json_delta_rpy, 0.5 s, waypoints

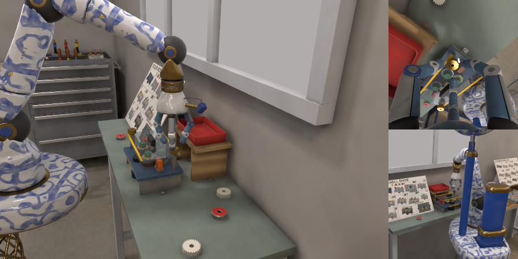R 500 44 151, 1 1 -100, -86 -52 -1, 42, tips 0 -29 147, 25 14 146, -25 15 146. Base. Camera 567 -746 502, -1 93 -37, 100 2 2

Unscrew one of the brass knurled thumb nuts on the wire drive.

{"arm": {"position": {"x": 0.9, "y": 0.7, "z": -29.6}, "grip": 0.30, "thumb": {"thumb_x": 0.0, "thumb_y": -0.7, "thumb_z": -0.2}, "index": {"index_x": 0.3, "index_y": 0.3, "index_z": 0.1}, "middle": {"middle_x": -0.3, "middle_y": 0.2, "middle_z": 0.1}}, "base": {"forward": 0.3, "left": -0.1, "turn_left": 0.0}}
